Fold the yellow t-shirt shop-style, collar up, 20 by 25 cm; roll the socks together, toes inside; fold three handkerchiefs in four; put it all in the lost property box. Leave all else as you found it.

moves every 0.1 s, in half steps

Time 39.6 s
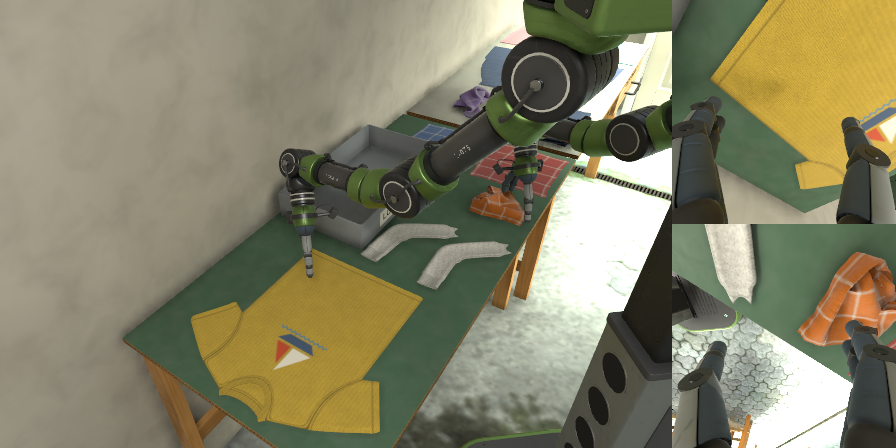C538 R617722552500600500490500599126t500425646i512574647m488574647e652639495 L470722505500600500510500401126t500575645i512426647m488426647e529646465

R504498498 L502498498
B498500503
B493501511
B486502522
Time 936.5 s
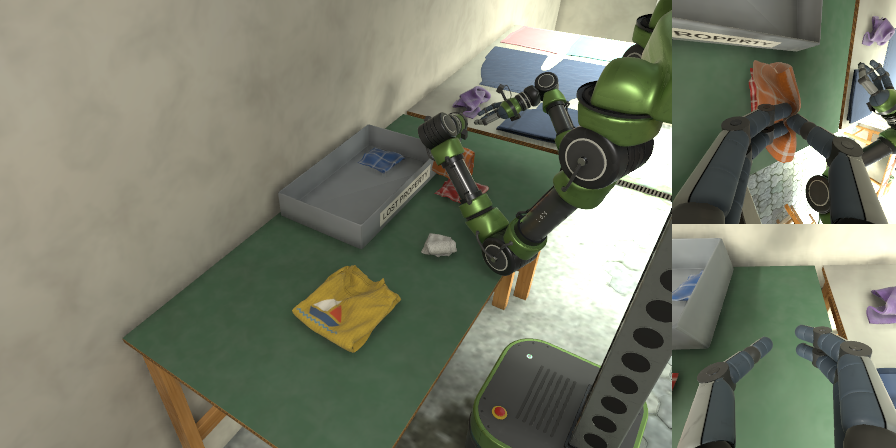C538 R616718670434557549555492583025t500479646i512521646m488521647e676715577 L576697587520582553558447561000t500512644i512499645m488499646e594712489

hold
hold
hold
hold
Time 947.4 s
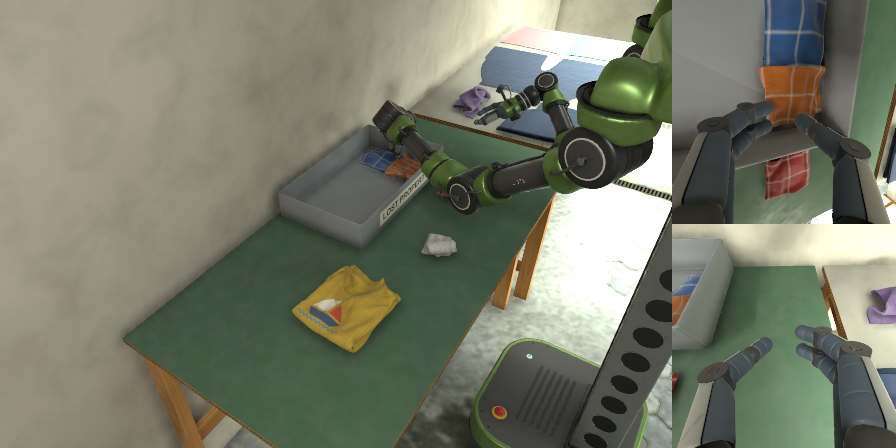C538 R616718669434557549555492583025t500479646i512521646m488521647e676715577 L543717622505592538564468569024t500521645i512480647m488480646e576687518

R500468498e498470502 L501470496e498466502
R500452498e498452502 L500452498e496448502
R499438496e499444504 L502438498e496440502
R501430496e499442506 L501430496e497438504
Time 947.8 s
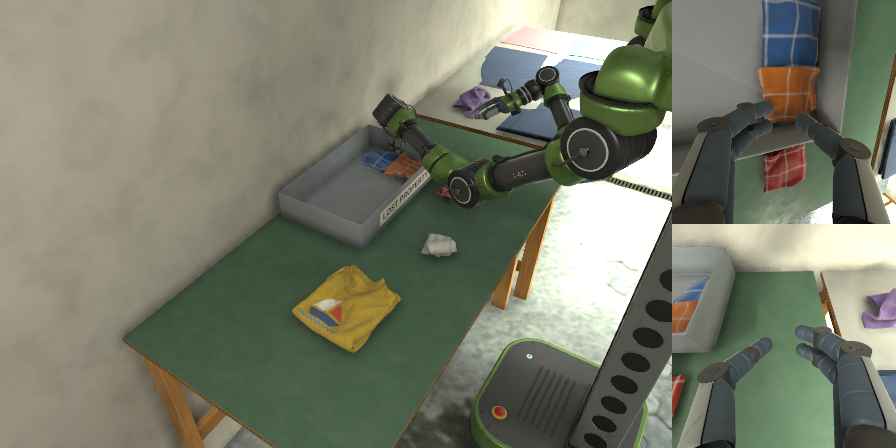C538 R616711670434557549556492583025t500479646i512521646m488521647e676709577 L543711622505592538564467569024t500521645i512480647m488480646e576681518

R501432496e499442504 L501434496e496438502
R502436498e499442504 L499436496e496438502
R500440498e498442502 L500442498e496438502
R500440498e499442504 L500440498e496438502
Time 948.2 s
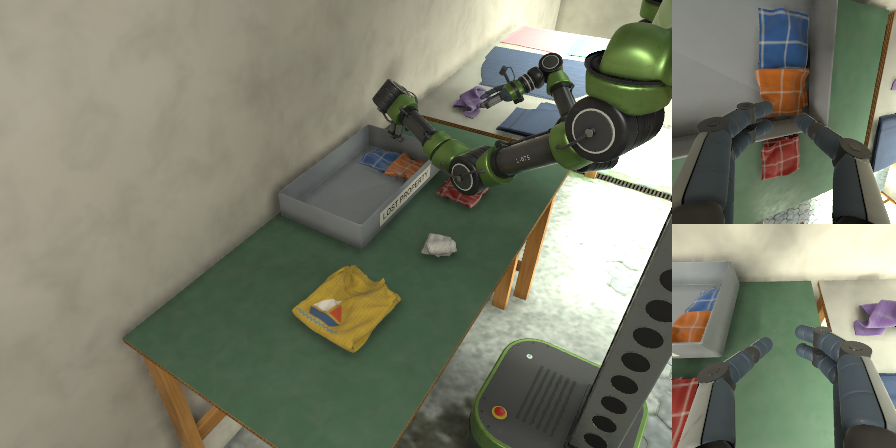C538 R616702669434557549555492583025t500479646i512521646m488521647e676700577 L543702622505592538565468569024t500521645i512480647m488480646e575672518

R500442498e498442502 L502444498e498440502
R499442496e498442502 L501440496e498440502
R501442496e498442502 L501442496e498440502
R501444496e498442500 L501444496e498440502
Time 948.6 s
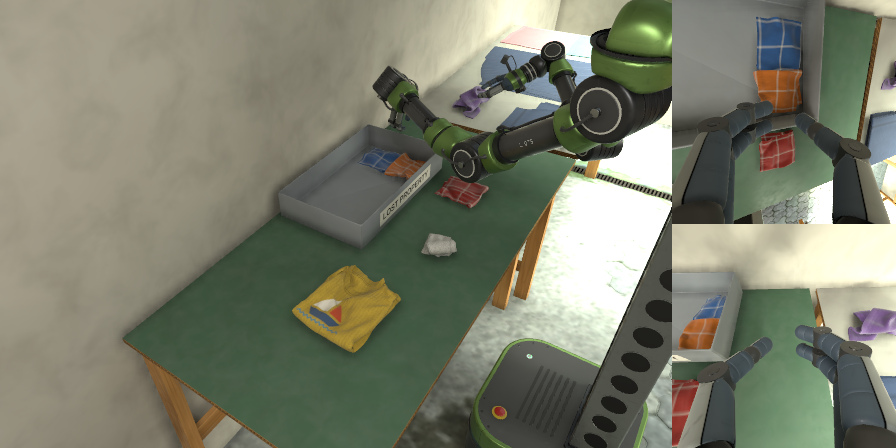C538 R616693670434557549555492583025t500479646i512521646m488521647e676690577 L543693622505592538565468569024t500521645i512480647m488480646e575662518

R502450498e500444498 L499452496e498440500
R500464498e500454498 L500464498e498452500
hold
L501492496
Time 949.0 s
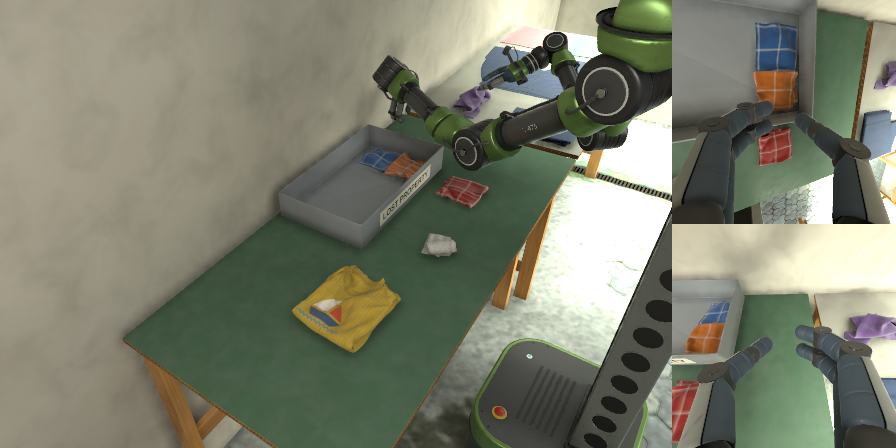C538 R616685670434557549555492583025t500479646i512521646m488521647e676682577 L543685622505592538564467569024t500521645i512480647m488480646e576655518

hold
hold
hold
R501496496 L526508484495510509500
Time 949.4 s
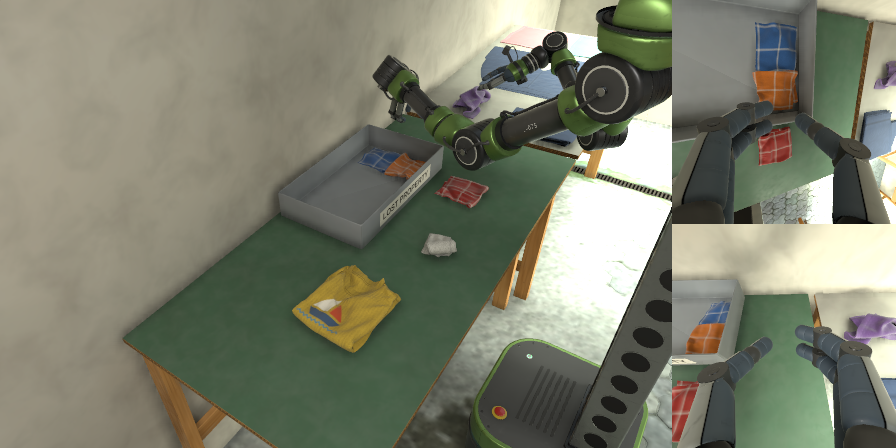C538 R616685670434557549555492583025t500479646i512521646m488521647e676682577 L543685622505592538565468569024t500521645i512480647m488480646e576655518

L551520473490520517500
L570532465487530526500
L576534462486532530500
L576536462486532530500
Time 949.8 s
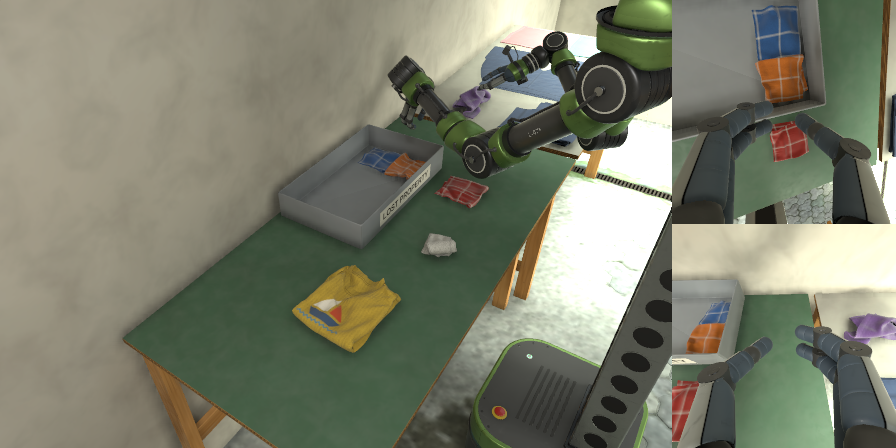C538 R616685669434557549556492583025t500479646i512521646m488521647e676682577 L553690617497595532578482560024t500521645i512480647m488480646e581660516

L574538464486532530500
L570538465485532528500
L568538467485532528500
L566538467484532528500
